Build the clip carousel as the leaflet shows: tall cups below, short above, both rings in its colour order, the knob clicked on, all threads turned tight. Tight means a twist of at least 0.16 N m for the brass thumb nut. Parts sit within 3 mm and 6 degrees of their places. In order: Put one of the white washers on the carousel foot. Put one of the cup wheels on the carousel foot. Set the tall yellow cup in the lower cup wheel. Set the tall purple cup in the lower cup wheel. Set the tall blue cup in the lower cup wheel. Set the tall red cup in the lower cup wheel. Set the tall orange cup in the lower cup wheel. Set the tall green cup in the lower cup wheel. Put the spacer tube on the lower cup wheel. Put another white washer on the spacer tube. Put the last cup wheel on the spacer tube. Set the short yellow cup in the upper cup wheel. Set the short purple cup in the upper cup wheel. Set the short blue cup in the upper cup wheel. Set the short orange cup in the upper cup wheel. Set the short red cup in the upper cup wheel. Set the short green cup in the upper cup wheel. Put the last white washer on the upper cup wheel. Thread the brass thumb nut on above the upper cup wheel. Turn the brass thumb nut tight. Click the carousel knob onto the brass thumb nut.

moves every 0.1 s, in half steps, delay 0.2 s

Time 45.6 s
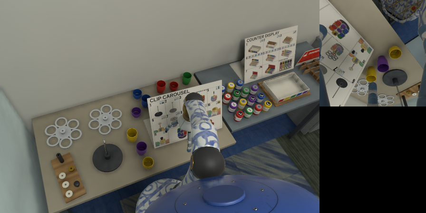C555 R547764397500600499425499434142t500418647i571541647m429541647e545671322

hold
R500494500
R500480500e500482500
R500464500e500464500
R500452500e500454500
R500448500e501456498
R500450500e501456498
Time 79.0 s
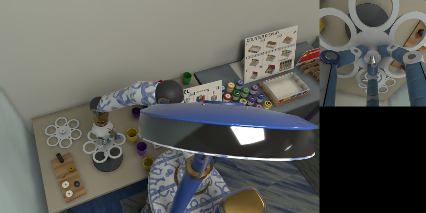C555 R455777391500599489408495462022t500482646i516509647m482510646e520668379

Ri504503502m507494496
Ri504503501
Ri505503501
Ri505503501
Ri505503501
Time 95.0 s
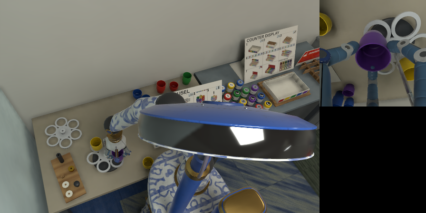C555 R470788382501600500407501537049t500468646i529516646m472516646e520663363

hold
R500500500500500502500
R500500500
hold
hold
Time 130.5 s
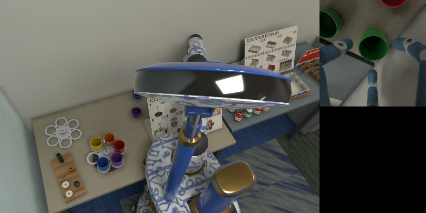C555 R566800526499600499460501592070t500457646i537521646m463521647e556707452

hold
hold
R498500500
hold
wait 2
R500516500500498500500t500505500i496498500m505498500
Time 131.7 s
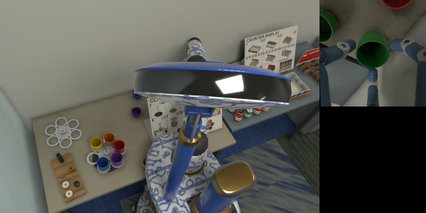C555 R565806526500600499459500591060t500463647i534519646m468519647e556709453

R500500500500502500500t500505500i496498500m505497500
R500496500t500500501i496498500m501500500
R500486500t500502499i497498499m504498499
R498470496t500506498i493496498m508495497
R487450485t500510496i489494496m512493495
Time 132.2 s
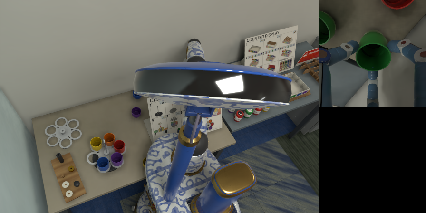C555 R565807526500600500460500592052t500467647i530517647m471517647e557710453

R473438469t500509497m512493496
R452434448500502500500
R433438431
R419446421498502500500i490494497
R410456418498504500500
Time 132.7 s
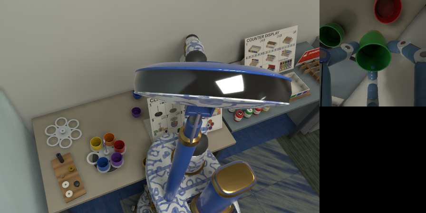C555 R558793518500600500461499592049t500468646i529517646m472516646e553697447

R406464416
R404470416498502500500
R402476418498502502500
R400478420498504502500
R398480420
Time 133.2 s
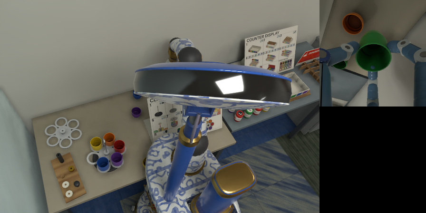C555 R534783497500600501463499593049t500468646i529517646m472516646e542677430

R398480420496502500500
R400482420496502500500
R400484420498504500500
R400484418
R398484418498502500500
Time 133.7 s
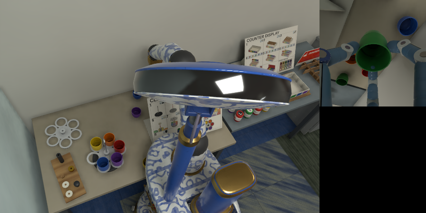C555 R508778476500600500465500594049t500468646i529517646m472516646e533668415

R400482418498502500500
R404484418498504500500
R406484414
R408484412500502502500
R412484408500502502500
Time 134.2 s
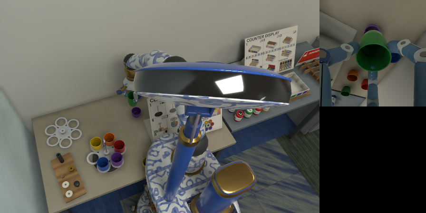C555 R482774454501600500468501595049t500468646i529517646m472516646e525665404

R416484404498504502500
R420486401498504500500
R422488399
R429492395500502500500
R435494389500504502500
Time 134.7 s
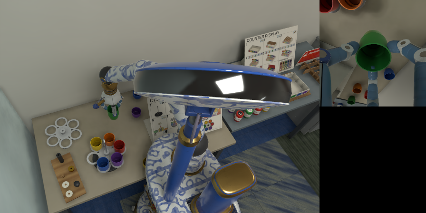C555 R459770429501600500471500596049t500468646i529517646m472516646e519664394

R441502386i489494497m510493497
R449512386498502500500
R457528390498502500500
R468544397
R480562419498502502500
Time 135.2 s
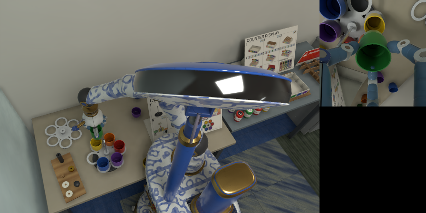C555 R444771400501600500473500596049t500468646i529517646m472516646e512665385

R490570444e461524478
R495562472
R497546488
R500526498
hold
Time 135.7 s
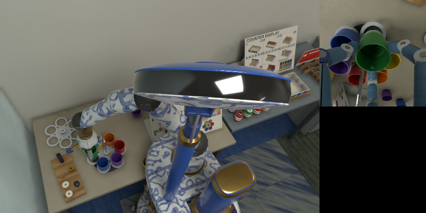C555 R440786384501600499475501597049t500468646i529517646m471516647e502671379

hold
hold
R502508504
R504516504502500500500
R502516502
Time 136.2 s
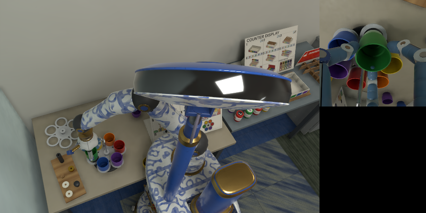C555 R440789383500600499474501597049t500468646i529517646m471516647e501672379

R500514500
R500512500
R500514500
R500520500
R502524500i490493496m511493496
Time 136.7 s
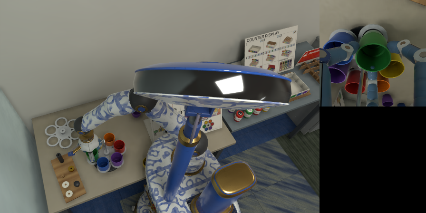C555 R440793384500600500475500597049t500468646i529517646m471516647e499674379

R502524500
R500520500
R500514500
R500508500
hold
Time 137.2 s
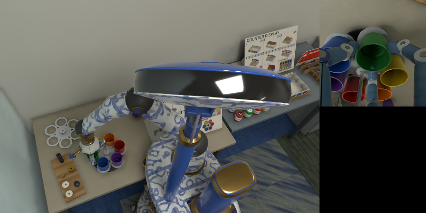C555 R440799384500600500475500597049t500468646i529517646m472516646e496677379

hold
R500500500
hold
Rt500506499i493495498m508495498
Rt500502499i498498499m503498499
R502500500500502500500t500499500i500501500m499500500
Ri501501500m499501500
R500496500500502500500t500499500i501501500m498501500
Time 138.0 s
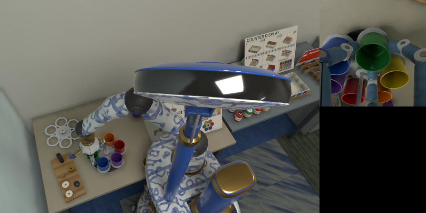C555 R440800384500600500474500597050t500467647i529517646m471516646e495677380

R500486500t500498500i502501500m498501500
R498474500t500494500i505503500m495503500
R488468501500496500500t500493500i505503500m495504500
R470466501500492500500m496503500
R446466500500484500500
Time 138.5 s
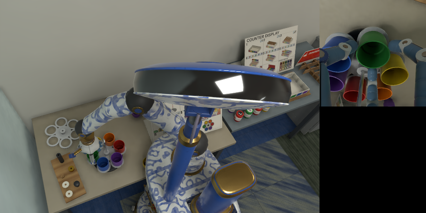C555 R440797384500600500476500597058t500464647i532519646m468518647e497676379

R426464499500476500500
R410468500500466500500
R402474502500458500500
R402492504500450500500
R410510502500448500500
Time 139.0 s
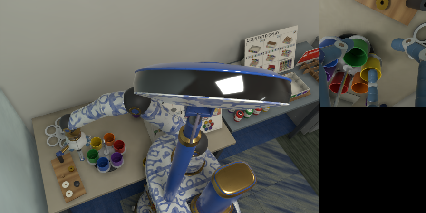C555 R425788384500600500459500591067t500459646i536521646m464521647e492680381

R420528501500450502500
R434538501500458502500
R452540498500472502500
R470534499500484502500
R486518499
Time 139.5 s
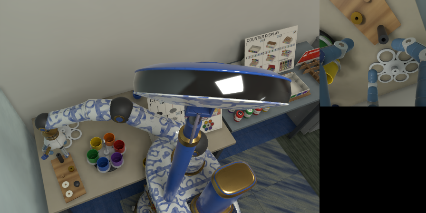C555 R402791384501600500424501565067t500459646i536521646m464521647e478701383

hold
hold
R500500500
Rt500503500i498499500m502499500
R500504500500498502500t500505500i496498500m504498500
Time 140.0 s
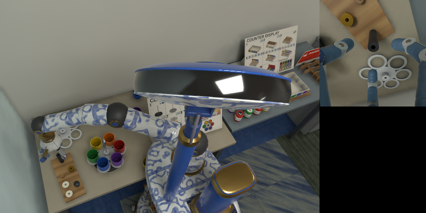C555 R398796384501600500420501560067t500459646i536521646m464521647e475707383

R500508500t500505500m504498500
R500510500t500505500i496498500m504498500
R500512500t500505500i496498500m504497500
R500512500t500505500i497498500m504497500
R500510500t500505500i497498500m504497500
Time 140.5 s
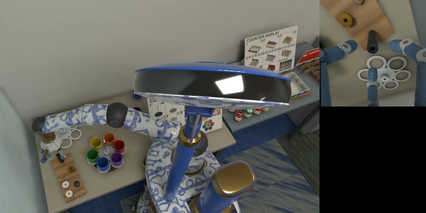C555 R398797384500600500419500559056t500465647i531519646m469518647e475707383

R500510500t500505500i497498500m505498500
R500510500t500505500i497498500m505498500
R500510500t500505500i497498500m504498500
R500512500t500505500i497498500m504497500
R502522500500498500500t500505500i497498500m504497500
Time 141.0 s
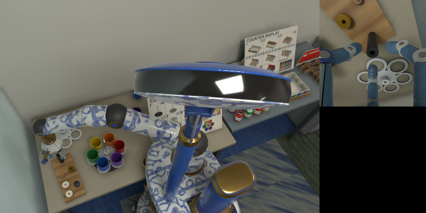C555 R398800384500600500419500559042t500473647i527516646m475514647e474709383

R502530500t500505500i497498500m504497500
R500522500t500505500i497498500m505498500
R500508500500502500500t500505500i497498500m505498500
Rt500505500i497498501m505498500
Rt500505500i497498501m504497500
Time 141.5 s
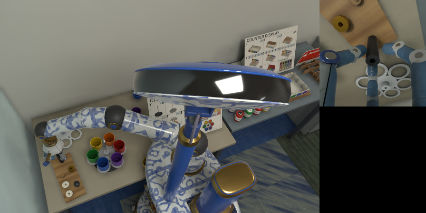C555 R398806384500600500419500558028t500481647i522513646m481511647e473712384

Rt500505500i496498500m504497500
Rt500499500i495497500m500499500
R500500500t500499500i495497500
R500498500i495497500
R500486500t500504499i498499499m505498498
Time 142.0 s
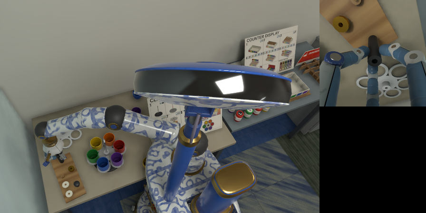C555 R398806384500600500419500559020t500484647i517510647m484509647e473712384

R502472500t500507497i495497497m510495496
R504462500t500510495i491495494m513493493
R510456502t500508496i491495495m511493495
R526450503t500506497i493496496m508494496
R544442502498498500500
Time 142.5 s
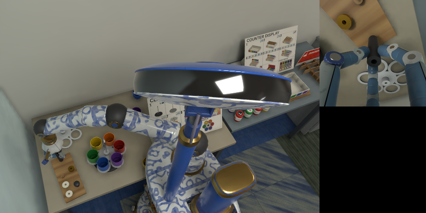C555 R399800384500600500419500559016t500486646i515509646m486509647e474709383

R560426503498496500500t500507497m509494495
R568414505500494498500i492496496m511494494
R570404505500492498500t500509496i491495496m512493494
R566400505500492498500i490495495
R562396505500492498500
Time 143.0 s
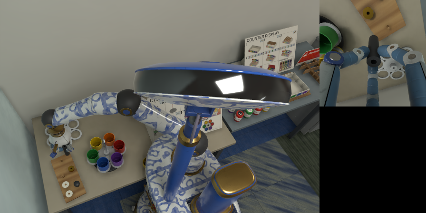C555 R412782385499600500417500556016t500486646i515509646m486508647e486689385

R560394507500490496500m511492494
R562396509500490496500
R569404511500490498500
R581422513500490498500
R591442516500490498500
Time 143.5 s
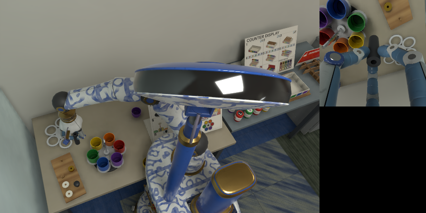C555 R429755387499600500413499549016t500486646i515509646m485508647e505670384

R593466516500492498500
R587486514500494496500
R567502511500496496500
R544510508
R522508503500498498500i491494496
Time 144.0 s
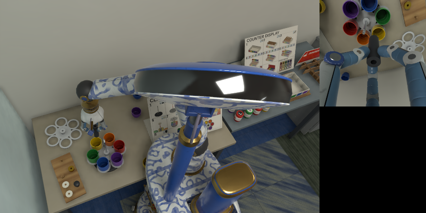C555 R451744390499600500409499542016t500486646i515509646m485508647e527658381

Rt500508497i493495497m510493495
Rt500506497i495496498m509494496
R500500502
R500502500
R502516500504500498500
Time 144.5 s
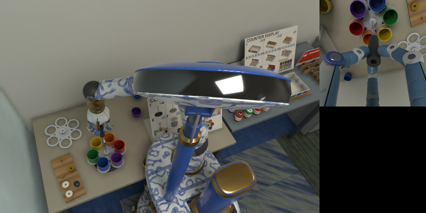C555 R455746391500600500409500541017t500486647i516509646m485508647e532657380

R502530498506500498500
R502534498
R500528498
R500520500
R500514500
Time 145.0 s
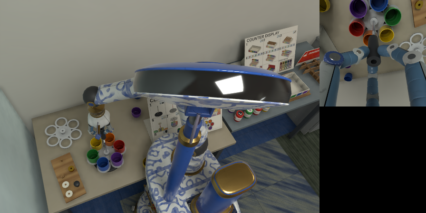C555 R456752391501600502409500541017t500485646i516508646m485508647e530658380

R500510500
R500508500
R500508500
R502508500
hold
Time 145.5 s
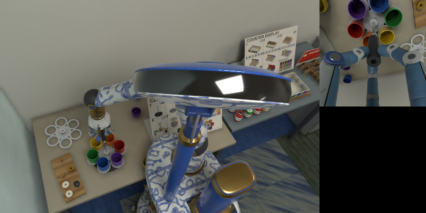C555 R455755391501600502409500541017t500485646i516508646m485508647e528658381

hold
hold
R500508500
R500518500502500502500
R498526500
R500524500
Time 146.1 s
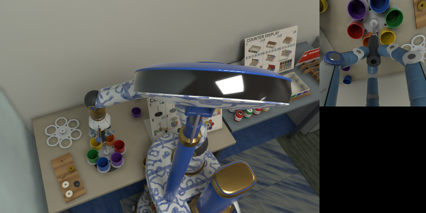C555 R456757391501600502409500541017t500485646i516508646m485508647e528658381

R500520500
R500512500
R500506502
hold
R500502500
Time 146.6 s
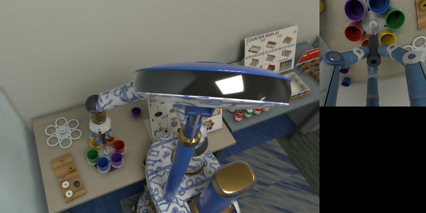C555 R455762391500600503409499541017t500485646i516508646m485508647e526659382

hold
hold
R502502500
R502514500
R500530500
R500544500
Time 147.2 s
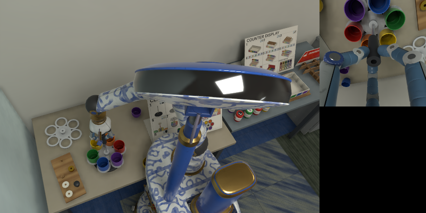C555 R455763391500600503409499541017t500485646i516508646m485508647e525659382

R500554500
R500558500t499507497i493497497m509493495
R500560500t499508497m510492494
R500558500t499509496i491495496m511491493
R500554500t499509496i491495495m512491493
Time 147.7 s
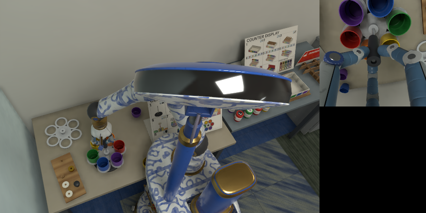C555 R455775391501600503409499541017t500486646i516509646m485508647e519662384

R500544500t499508496i493496496m510493494
R500532500t499509496i492495496m511492494
R502516500t499508496i493496497m510493494
Rt499507497i495497498m509494495
R500500500t499507497
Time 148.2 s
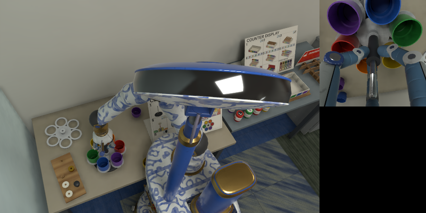C555 R455788391501600503409499541016t500486647i515508646m485507647e511666386

Rt499507497
Rt500505498i496498499m507495497
Rt500502499i499499499m502498499
R500498500500502500500t500499500i501500500m499500500
Rt500499500i501501500m499501500
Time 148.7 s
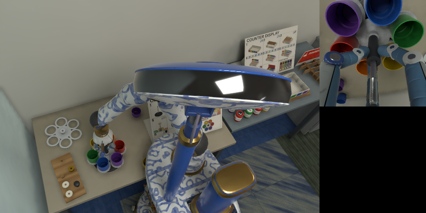C555 R455789391500600503409499541017t500485647i516509647m485508647e511666386

R500496500t500498500i502501500m499501500
R500484500t500498500i502501500m498501500
R500466500t500493500i505503500m496502500
R502440500t500489500i509506500m491505500
R502422500t500488499i510506500m491506499
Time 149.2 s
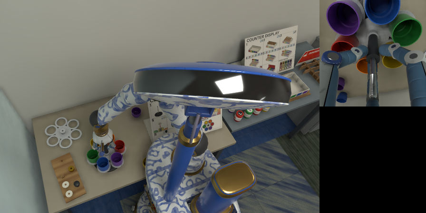C555 R455786391500600503409499542023t500482647i518510647m483509647e512666386

R500420500i506504500
R498428498t500496500i502501500
R490448492
R481466483498502498500
R458484464
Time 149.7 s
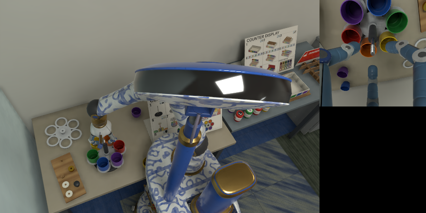C555 R455768390500600503409499542046t500469646i527516647m473515646e522660383

R440496447500502500500
R423514433500504500500
R415532426498504502500
R415556430498504502500
R423576437498504502500
